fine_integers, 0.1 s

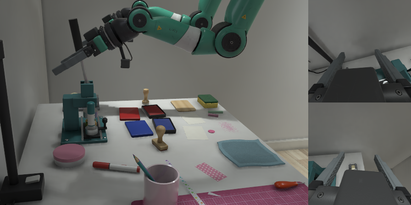R 535 -201 282, 84 0 -54, 0 -100 0, 80. L 535 199 281, 84 0 -54, 0 -100 0, 80. Base. Camera 332 1007 491, -6 -93 -35, -100 4 5
53521,-20052,28217,27555,6,15073,8000,53525,19868,28077,27560,7,15066,8000,0,0,0

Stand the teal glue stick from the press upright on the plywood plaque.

53459,-19961,28170,27569,-2,15062,8000,53466,19959,28062,27570,-1,15061,8000,1308,-2354,21
